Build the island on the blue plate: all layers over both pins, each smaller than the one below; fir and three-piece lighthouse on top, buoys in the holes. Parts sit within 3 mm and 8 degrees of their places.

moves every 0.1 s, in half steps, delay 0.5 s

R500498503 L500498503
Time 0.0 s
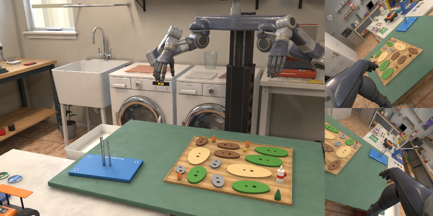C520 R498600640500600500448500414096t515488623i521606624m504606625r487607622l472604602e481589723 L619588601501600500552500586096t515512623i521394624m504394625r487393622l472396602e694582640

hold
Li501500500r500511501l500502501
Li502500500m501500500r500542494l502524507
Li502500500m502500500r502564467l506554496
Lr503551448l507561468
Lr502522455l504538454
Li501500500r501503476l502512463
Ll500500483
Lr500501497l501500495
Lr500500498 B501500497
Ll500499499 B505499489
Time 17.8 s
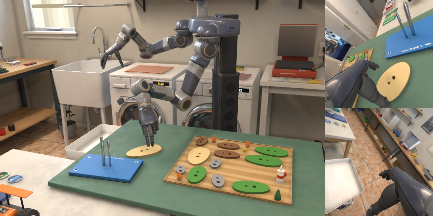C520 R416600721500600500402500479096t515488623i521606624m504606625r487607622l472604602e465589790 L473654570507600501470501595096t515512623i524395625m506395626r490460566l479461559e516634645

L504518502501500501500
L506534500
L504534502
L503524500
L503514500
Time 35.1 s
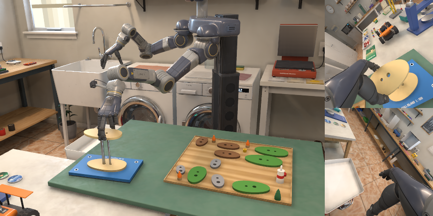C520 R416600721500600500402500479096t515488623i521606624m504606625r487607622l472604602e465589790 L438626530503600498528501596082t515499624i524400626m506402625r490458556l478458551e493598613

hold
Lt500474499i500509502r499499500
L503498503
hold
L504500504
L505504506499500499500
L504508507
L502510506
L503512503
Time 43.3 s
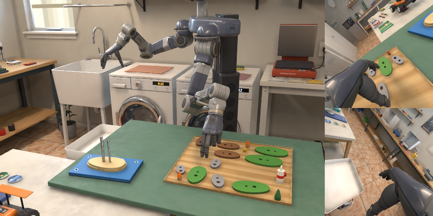C520 R416600721500600500402500479096t515488623i521606624m504606625r487607622l472604602e465589790 L539649533497600499533502594093t514507624i524399625m506399625r490460566l479461559e528633622

L624502505498502494500
L615510503498502494500
L599518503498502494500
L565530504
L532536503
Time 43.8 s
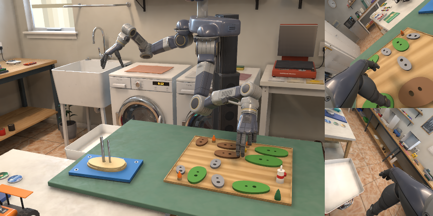C520 R417600721500600500402500479096t515488623i521606624m504606625r487607622l472604602e465589790 L574649533502600498536501593093t514507624i524399625m506399625r490460566l479461559e539630612

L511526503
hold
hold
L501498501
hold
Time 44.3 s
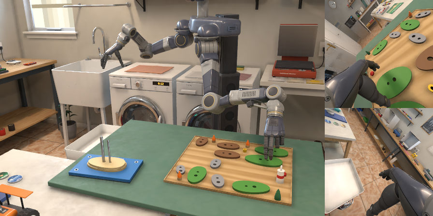C520 R417600720500600500402500479096t515488623i521606624m504606625r487607622l472604602e465589790 L600656534506600496537501593093t514507624i524399625m506399625r490460566l479461559e553625604

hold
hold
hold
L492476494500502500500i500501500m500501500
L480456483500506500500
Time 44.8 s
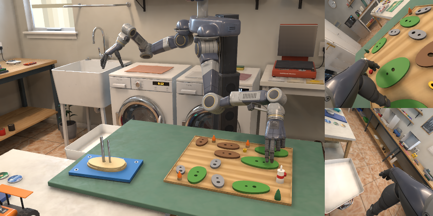C520 R417600720500600500402500479096t515488623i521606624m504606625r487607622l472604602e465589790 L600657534506600496537501593093t514507624i524399625m506399625r490460566l479461559e553626605

L462470469500510500500
L451496460500512500500
L461522468499510501500
L478536482499506501500e487502501
L492526494
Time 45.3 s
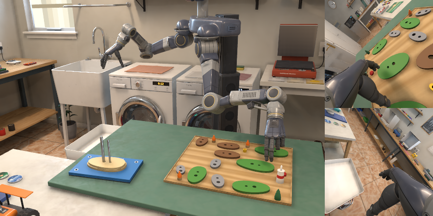C520 R417600720500600500402500479096t515488623i521606624m504606625r487607622l472604602e465589790 L598653532506600496539501592093t514507624i524400625m506399625r490460566l479461559e553624603

hold
hold
hold
L497518500
L495536497
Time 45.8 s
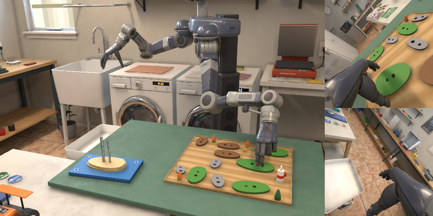C520 R417600720500600500402500479096t515488623i521606624m504606625r487607622l472604602e465589790 L589657525506600496546501589092t514507624i524400625m506399625r490460566l479461559e550623602

L496534498
L500524500
L503512503
Lt501500500
hold
